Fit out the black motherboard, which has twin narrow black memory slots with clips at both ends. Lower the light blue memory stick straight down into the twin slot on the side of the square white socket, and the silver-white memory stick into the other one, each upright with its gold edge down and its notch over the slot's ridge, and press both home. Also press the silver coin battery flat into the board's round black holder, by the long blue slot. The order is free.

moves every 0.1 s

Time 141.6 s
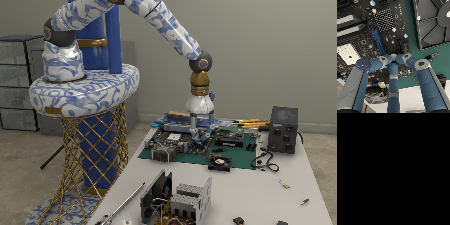C519 R523616521499600499548500412007t500489646i510506647m490506647e464498519

Rt500505500i495497500m505497500
Rt500505500i496497500m504498500
Rt500502500i499499500m501500500
Rt500505498i494497497m506497497
R500500500t500505497i493496496m506496496
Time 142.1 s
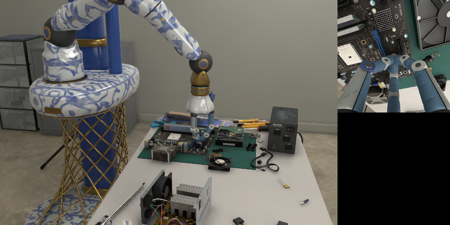C519 R523616521499600499548500412000t500492647i507504647m493504647e464498519

R500501500m506496497
R500502500
R500504500
R500504500
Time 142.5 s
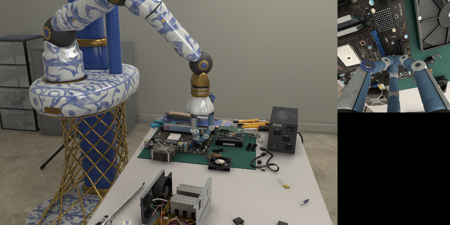C519 R523617521499600499548500412000t500493647i507504647m494504647e465498519

R500504500
R500504500
R500505500t500506497i493496496m507496496
Rt500509495i489494493m512494493
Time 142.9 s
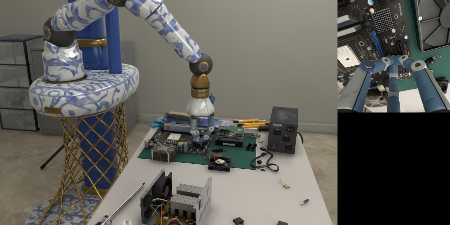C519 R523618521499600499548499412000t500493647i506503647m494503647e465499519

R499504500t500510495i487493492m513493492
hold
Ri488493493
hold
R500505500t500510495
R500506500
R499507500
hold
R499508500
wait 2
R500502500t500507496i490495494m510494494
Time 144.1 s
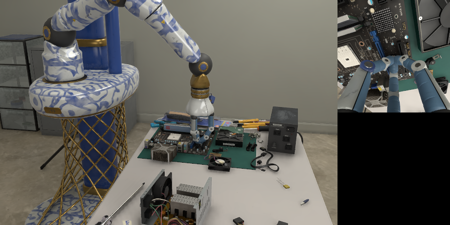C519 R523618521500600499548499412000t500493646i506503647m494503647e465499519

R500496500t500497499i500500498m500500498
R500489500t500486500i511507500m488507500
R500481501t500483500i515509500m485509500e493490498
R500477506500503500500m486508501
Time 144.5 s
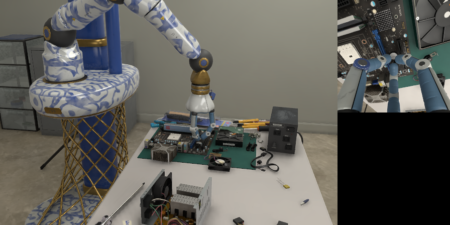C519 R523614521499600499548499412016t500482646i513508646m487508646e463496519

R500476514500506500500
R499480526500510500500
R498486535500513500500
R498495540500514500500
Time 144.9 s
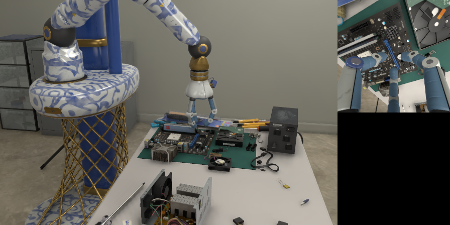C519 R523605531500600499535499406033t500475646i521512647m479512647e463488525

R498500539500512500500
R499501525501507500500
R500501508501503500500
hold
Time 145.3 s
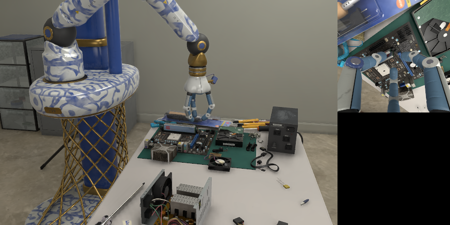C519 R522605542500600499524499403033t500475646i521512647m478512647e465486532

R500500500
R499501500
R498510500
R498520499
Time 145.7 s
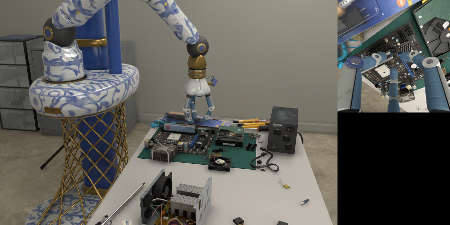C519 R522609542500600500524500403033t500475646i521512647m478512647e466487531

R498522499
R497519499
R498514500
R498510500
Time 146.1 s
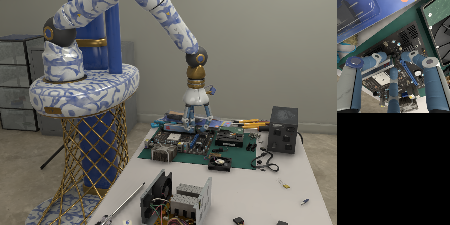C519 R521616542499600500523500403034t500475646i521512647m478512647e469492531

R497506500
R497502501
R496500501
R496499501
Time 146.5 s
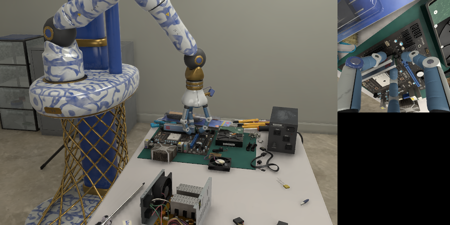C519 R520617542500600500524500403034t500475646i522513646m478512647e469492532

R497498501
R498498501
R498499501
R497499501
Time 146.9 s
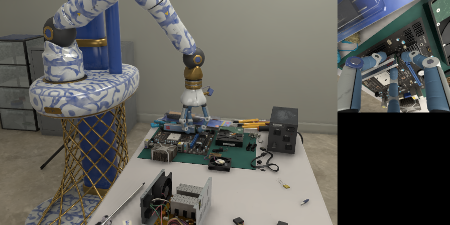C519 R519616542500600500524500403034t500475646i522513647m478512647e468491532

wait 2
R499500500
hold
Ri498498499
Ri497498499
Rt500502500i498499499m502499500
R500499501t500503499i494497498m505497498
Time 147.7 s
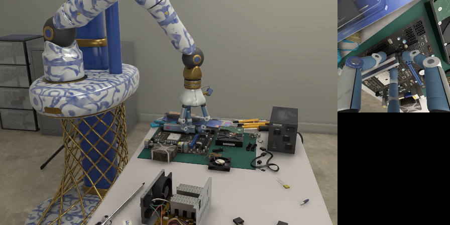C519 R518616542500600500524500403035t500475646i523513647m478512647e468491532

Rt500507497i489494495m510494495
Rt500511495i483490492m515492492
Rt500508497i488492495m510495496
Rt500507497i490493495m507496497
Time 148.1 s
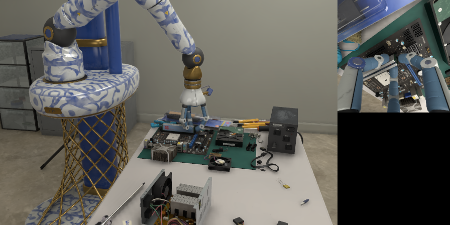C519 R518616543500600500524500403018t500482644i516510644m488507642e468491532

R500499500t500502500i495497498m501499500
R501498501t500504498i493495496m503498498
Rt500502499i495497497m501499499
R501499500t500504498i493496496m504498498
